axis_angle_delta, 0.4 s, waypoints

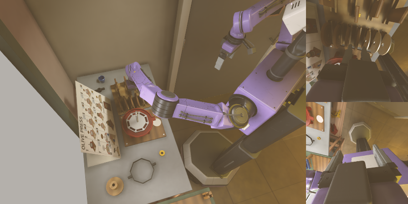R 259 40 432, 0 0 -100, 0 -100 0, 94. L 580 335 125, 0 0 -100, -44 -90 0, 29. Base. Camera 69 732 1085, 35 -38 -86, -71 -70 2

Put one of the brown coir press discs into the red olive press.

right position: 0.0 0.0 0.0
left position: 0.1 -0.1 -3.4; rotation: 0.00 0.03 -1.00 0.5
base: 0.0 0.0 0.0
